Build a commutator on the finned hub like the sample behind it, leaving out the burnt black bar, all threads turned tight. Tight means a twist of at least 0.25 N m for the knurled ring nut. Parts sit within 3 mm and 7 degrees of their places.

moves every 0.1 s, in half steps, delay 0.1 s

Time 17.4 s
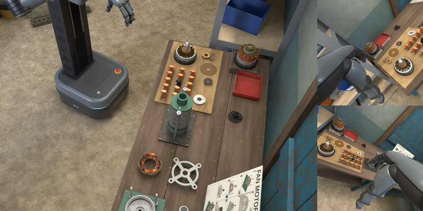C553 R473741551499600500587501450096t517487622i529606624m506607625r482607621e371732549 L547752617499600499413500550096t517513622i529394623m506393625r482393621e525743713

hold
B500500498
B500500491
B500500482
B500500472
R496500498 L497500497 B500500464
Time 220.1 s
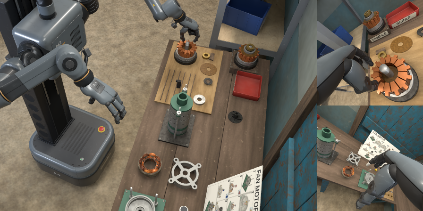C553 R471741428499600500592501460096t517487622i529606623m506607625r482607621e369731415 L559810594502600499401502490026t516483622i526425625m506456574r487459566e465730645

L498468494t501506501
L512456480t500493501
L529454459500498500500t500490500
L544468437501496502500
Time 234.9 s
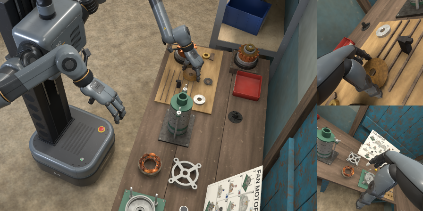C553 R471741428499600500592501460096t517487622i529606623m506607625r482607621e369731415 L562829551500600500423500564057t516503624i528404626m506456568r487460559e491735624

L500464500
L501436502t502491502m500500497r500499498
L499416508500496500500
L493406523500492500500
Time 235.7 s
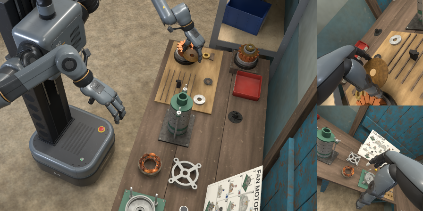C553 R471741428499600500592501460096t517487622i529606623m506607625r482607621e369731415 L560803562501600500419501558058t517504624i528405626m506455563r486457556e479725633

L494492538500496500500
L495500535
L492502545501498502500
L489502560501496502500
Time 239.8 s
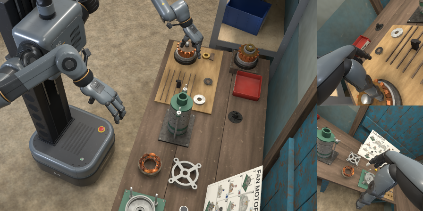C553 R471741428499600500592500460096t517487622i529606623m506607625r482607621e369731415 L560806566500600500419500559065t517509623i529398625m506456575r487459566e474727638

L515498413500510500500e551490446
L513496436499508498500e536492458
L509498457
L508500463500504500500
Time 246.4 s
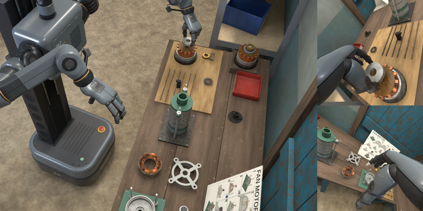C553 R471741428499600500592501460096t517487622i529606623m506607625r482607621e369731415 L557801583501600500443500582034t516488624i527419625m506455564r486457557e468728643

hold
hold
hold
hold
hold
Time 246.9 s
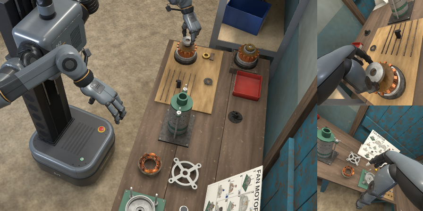C553 R471741428499600500592501460096t517487622i529606623m506607625r482607621e369731415 L557802585500600500443500582034t516488624i527419625m506455564r486457557e467728643

L500500500
L500506500
L500514500
L500518500
L498518501
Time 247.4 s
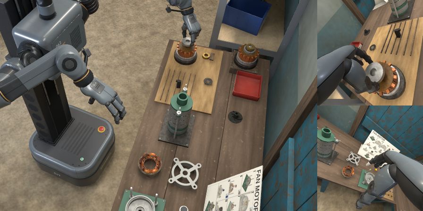C553 R471741428499600500592501460096t517487622i529606623m506607625r482607621e369731415 L557804585500600500443500582034t516488624i527419625m506455564r486457557e468729643

L497518500
L499518498
L500514500
L500508500
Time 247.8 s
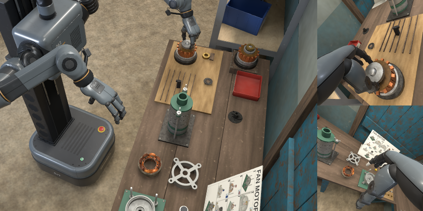C553 R471741428499600500592501460096t517487622i529606623m506607625r482607621e369731415 L557808585500600500443500582034t516488624i527419625m506455564r486457557e469729642

hold
hold
hold
hold
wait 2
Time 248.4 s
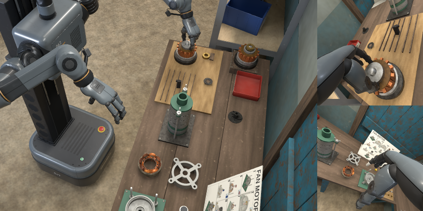C553 R471741428499600500592501460096t517487622i529606623m506607625r482607621e369731415 L557809585500600500443500582034t516488624i527419625m506455564r486457557e469729642

L498496501
hold
hold
hold
L499500498t502486499i499513499
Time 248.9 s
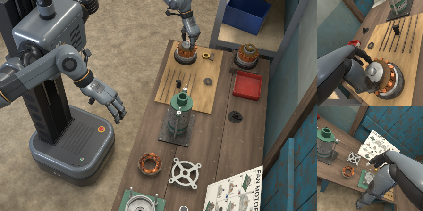C553 R471741428499600500592501460096t517487622i529606623m506607625r482607621e369731415 L557809585500600500443500582034t516488624i527419625m506455564r486457557e469729642

Lt502494501i500503501m500500501
Lt501507502i501489502m500501505r500501503
Lt501518500i502482500m500502508r500501505
Lt501519499i502481498m500500507r500500507
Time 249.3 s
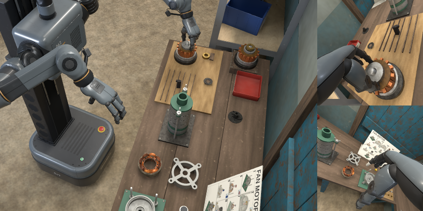C553 R471741428499600500592501460096t517487622i529606623m506607625r482607621e369731415 L557809585501600500443500582036t517489625i527416626m506456565r486458557e469729642

Lt500519496i501487497m500500506r500501506
Lt500511497i501492498m500499504r500501505
Lm500500503
Lr500501502
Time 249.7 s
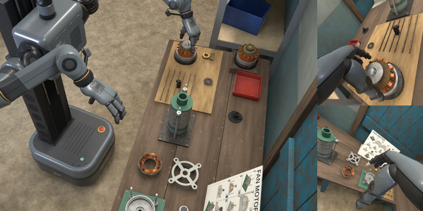C553 R471741428499600500592501460096t517487622i529606623m506607625r482607621e369731415 L557809585500600500443500582069t517511622i529395624m506456574r487459565e469729642

hold
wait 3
L505484491t500488502i500505502
L515470477t500484500i499510501
L531472449t500483496i499511501e537490473
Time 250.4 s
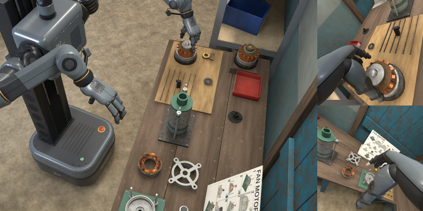C553 R471741428499600500592501460096t517487622i529606623m506607625r482607621e369731415 L557808584500600500443500582069t517511622i529395624m506456575r487460567e469729642

L548486423t500487491i499512499
L559494407500500500500t500493493i499511493
L561502400t500499501i499512488
L562508402t500496499i500504500e571508422
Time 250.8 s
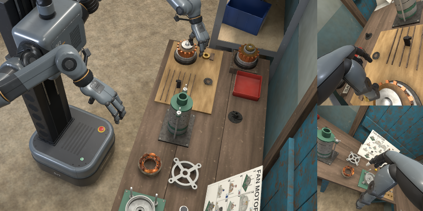C553 R471741428499600500592501460096t517487622i529606623m506607625r482607621e369731415 L568804566500600500443500582040t517492616i527414622m506456575r487460567e481728633

L559518404t500498496i500498500e566512416
L555538412t500496496i500500499e559520414
L547560424t500497502i500507495m500500499r500500499
L533580448t500501501i500500498m500500501r500499500
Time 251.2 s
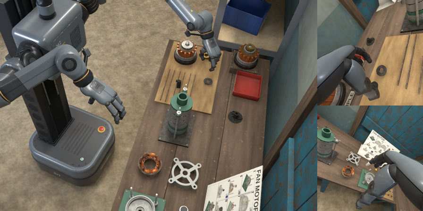C553 R471741428499600500592500460096t517487622i529606623m506607625r482607621e369731415 L580810546499600500443499582036t517489614i527417618m506456575r487460567e495731615

L519588472t500500499i500499500m500500501r500499500
L508574491t500496497i500502500m500500499r500500499
L503552500t500501498i500501497m500500499r500501500
L501526502t500499500i500501499
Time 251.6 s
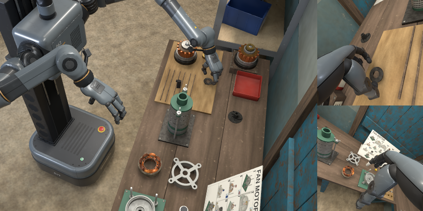C553 R471741428499600500592501460096t517487622i529606623m506607625r482607621e369731415 L583826540499600500443500582033t517487614i527419617m506456575r487459566e502741605

Lt500496500i500504499m500500498r500500498
L500500500t500501500i500499500m500500501r500500501
Lt500497499i500503499m500500499r500499499
L500502500t500495499i499506498m500500497r500500497
L500510500t500492499i499508498r500500497
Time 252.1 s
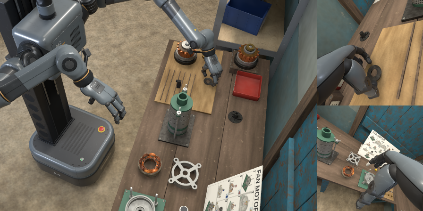C553 R471741428499600500592501460096t517487622i529606623m506607625r482607621e369731415 L583828540500600500442500582032t517486613i527421615m506456574r487460566e502743604

L500518500t500503500i500497500m500500502r500500502
L500518500t500507499i501493499
L500516500
hold
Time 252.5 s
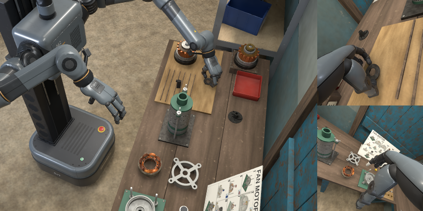C553 R471741428499600500592501460096t517487622i529606623m506607625r482607621e369731415 L584831540500600500442500582026t517483613i526424614m506456573r487460565e502745603

L500502500
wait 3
Lt500498496i500503496
Lt500492496i499508496
Lt500493498i500501500
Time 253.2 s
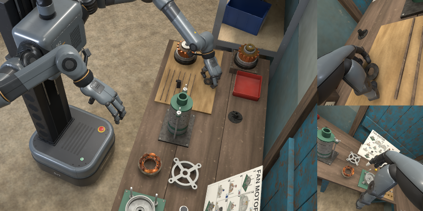C553 R471741428499600500592501460096t517487622i529606623m506607625r482607621e369731415 L583832540500600500442500582034t517488611i527420612m506456575r487459567e502746603

Lt500497500i500502500m500500499r500500499
Lt500497499i500503498m500500497r500500497
hold
Lt501496498i500505498m500500497r500500497
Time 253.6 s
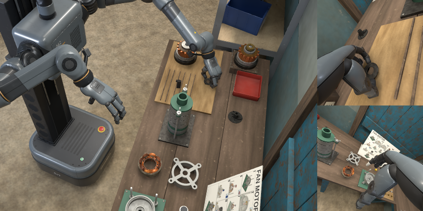C553 R471741428499600500592501460096t517487622i529606623m506607625r482607621e369731415 L583832540500600500442500582026t517482608i527424609m506456573r487459565e502746603

Lm500500497r500500497
Lm500500497r500500497
Lm500500497r500500497
Lt500496500i500503500m500500497r500500497
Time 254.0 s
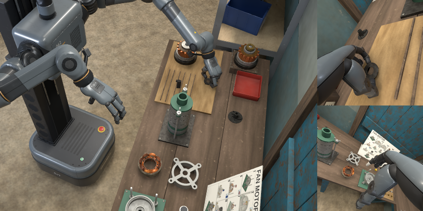C553 R471741428499600500592501460096t517487622i529606623m506607625r482607621e369731415 L584832540500600500442500582025t517482607i527425609m506456569r487459562e502746603

hold
Lm500500497r500499498
L500494500
L500478500e498482501
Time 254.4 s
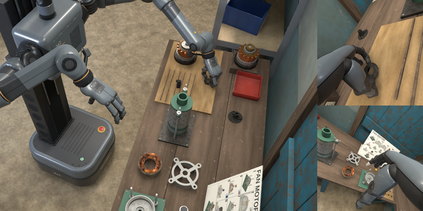C553 R471741428499600500592501460096t517487622i529606623m506607625r482607621e369731415 L583832540500600500442500582024t517481608i527425609m506456567r487459559e502746603

L498454501i500504499m500499499r500499499e493466508
L497430505
L490416516
L479410532
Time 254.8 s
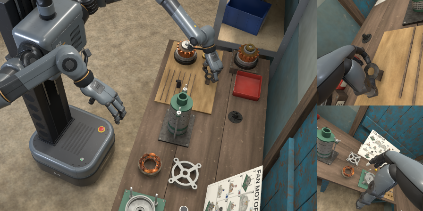C553 R471741428499600500592501460096t517487622i529606623m506607625r482607621e369731415 L583821541500600500442500582024t517481608i526426609m506455565r487458558e501740605

L469420551
L459438567e453460569
L450460578e445468572
L446480587e441480573
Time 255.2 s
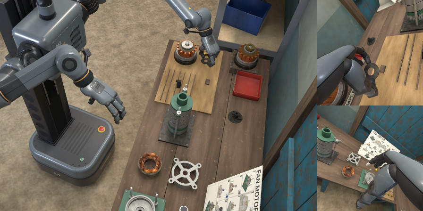C553 R471741428499600500592501460096t517487622i529606623m506607625r482607621e369731415 L576805553501600500442501582024t517481608i526426609m506455565r487458558e493730618

L446494589
L445500591
L446504587
L452506577
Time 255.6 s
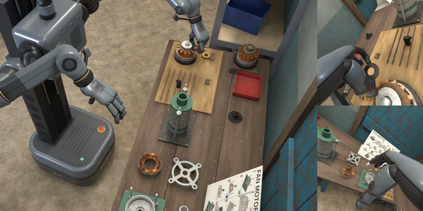C553 R471741428499600500592501460096t517487622i529606623m506607625r482607621e369731415 L564803572501600500442501582024t517481608i526426609m506455565r487458558e480728634

L462508561
L474512541
L486512521
L496506508
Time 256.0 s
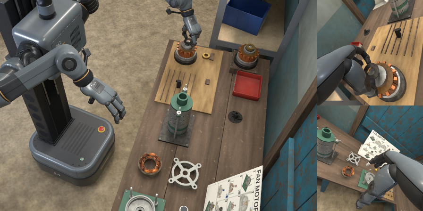C553 R471741428499600500592501460096t517487622i529606623m506607625r482607621e369731415 L557805584501600500442500582024t517481608i526426609m506455565r487458558e469728642

hold
L500500500
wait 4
L500502500
hold
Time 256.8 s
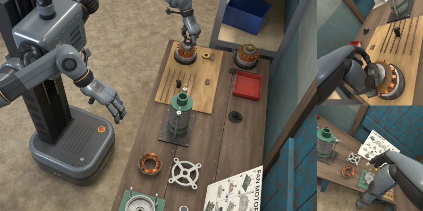C553 R471741428499600500592501460096t517487622i529606623m506607625r482607621e369731415 L557806584500600500443500582024t517481608i526426609m506455565r487458558e469729642

Lt501496498
hold
hold
L499500498505500506500
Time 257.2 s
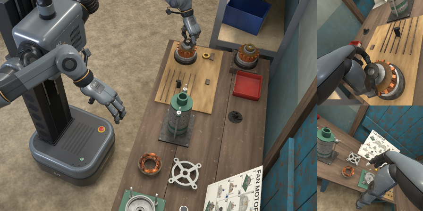C553 R471741428499600500592501460096t517487622i529606623m506607625r482607621e369731415 L557806584500600500443500582024t517481607i526426609m506455565r487458558e469729642

L499502498510500512500
L500508497508500509500
L502514499
L498516501
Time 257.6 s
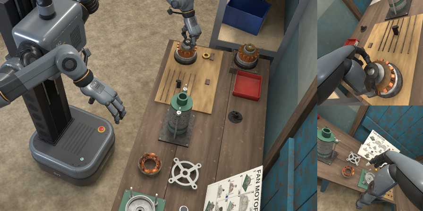C553 R471741428499600500592501460096t517487622i529606623m506607625r482607621e369731415 L557807584494600505443493582024t517481607i526426609m506455565r487458558e471728640

L498514501
L500510500
L500508500
hold
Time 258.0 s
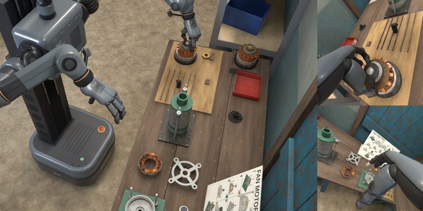C553 R471741428499600500592501460096t517487622i529606623m506607625r482607621e369731415 L557810584494600505443493582024t517481607i526426609m506455565r487458558e472729640

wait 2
Lt500498499i500502500
Lt500501500i500501500
L500502500i500499500
Lt500502500i500498500
Lt500502500i500497500
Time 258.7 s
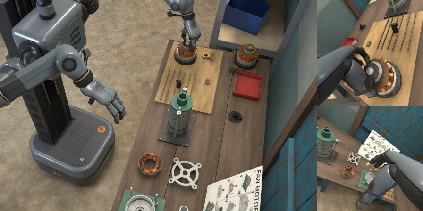C553 R471741428499600500592501460096t517487622i529606623m506607625r482607621e369731415 L557810584495600505443493582025t517482607i526426608m506455565r487458558e472729640

Lt500503501i500496502
Lt500505503i500494505m500501504r500501503
Li500493506m500501507r500501505
L500502500i501492505m500501507r500501505
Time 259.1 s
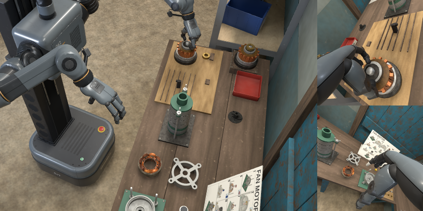C553 R471741428499600500592500460096t517487622i529606623m506607625r482607621e369731415 L557810584495600505443493582029t517485608i527424609m506455565r487458558e472729640

Li501491505m500500506r500501505
Li501491504r500501504
Li501491503r500501504
L507500499i501490502m500500501
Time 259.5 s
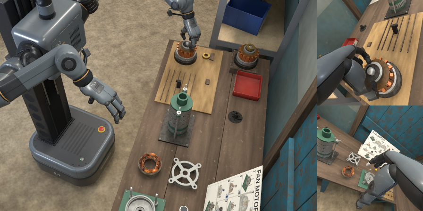C553 R470741428499600500592500460096t517487622i529606623m506607625r482607621e369731415 L557809585495600504443494582032t517488610i527422612m506456573r487459564e472729640

L520486499m500500501
L534480501503482500500i500497500
L544480503502454499500i500505498
L547488504500434497500i500506498
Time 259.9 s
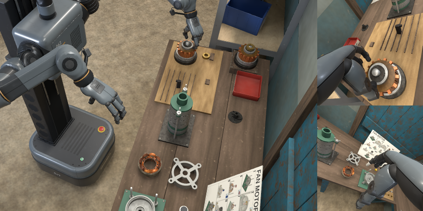C553 R471741428499600500592501460096t517487622i529606623m506607625r482607621e369731415 L561807584494600505439493579037t517488610i528413614m506456575r487460567e474729639

L547494501499426496500i500505498e512496490
L544500501499424496500e516498487
L538502500499422496500e520500484
L531506501502420496500
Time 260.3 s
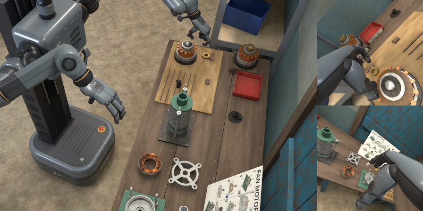C553 R471741428499600500592500460096t517487622i529606623m506607625r482607621e369731415 L570805585494600501407494537034t517488610i527419612m506456575r487460567e476728637

L530506502502420496500
L527510502502420496500
L524514501502422496500
L521518501502422496500e547502447
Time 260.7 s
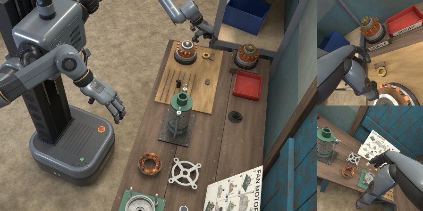C553 R471741428499600500592500460096t517487622i529606623m506607625r482607621e369731415 L577807585496600498402495479034t517488610i527420612m506456575r487460567e483729631

L518520501503422497500
L516520500505420496500
L511526501503420497500
L510532500504422499500
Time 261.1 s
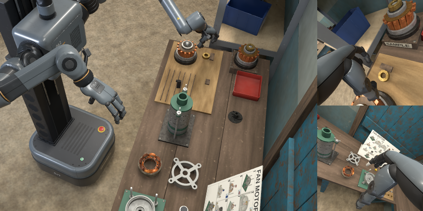C553 R471741428499600500592500460096t517487622i529606623m506607625r482607621e369731415 L581811585499600498431498428034t517488610i527420612m506456575r487460567e493731619

L507536499504424499500
L504538499503440500500e532536431
L502540499502468499500e517528458
L500530500502488499500e508520481
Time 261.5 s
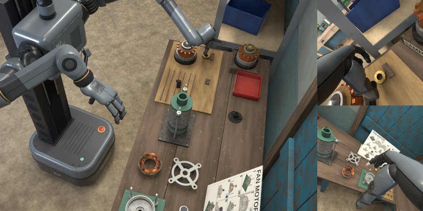C553 R471741428499600500592501460096t517487622i529606623m506607625r482607621e369731415 L583819585499600500478500403034t517488610i527420612m506456575r487460567e502739603

L498514501e504508492
hold
L500500500
hold
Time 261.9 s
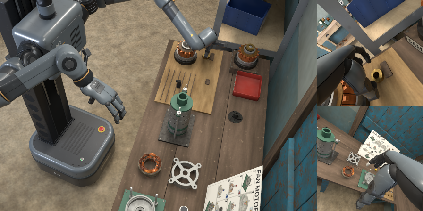C553 R471741428499600500592500460096t517487622i529606623m506607625r482607621e369731415 L583823585500600500483500401034t517488610i527420612m506456575r487460567e503741600

Lt501500501i500499502m500500501
Lt500504507i500493508m500499512
Lt500513512i501484512m500489532
Lt500521511i502479510m500461546
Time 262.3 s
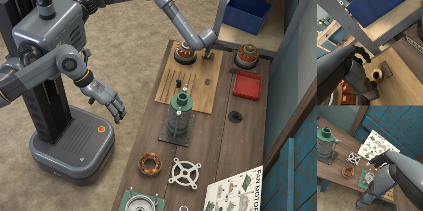C553 R471741428499600500592501460096t517487622i529606623m506607625r482607621e369731415 L583823585500600500483500401035t517488612i527417615m506456577r487460567e503741600

Lt500519505i501483504m500440537
Lm500454519
Lt500506498i500497499m500472502
Lm500488499
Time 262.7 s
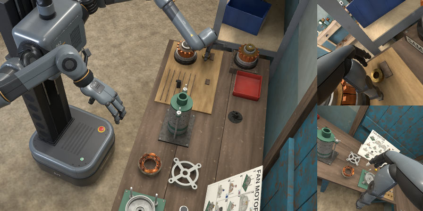C553 R471741428499600500592501460096t517487622i529606623m506607625r482607621e369731415 L583823585500600500483500401093t517509623i529395624m506405625r487460567e503741600

Lt500502500
hold
hold
hold
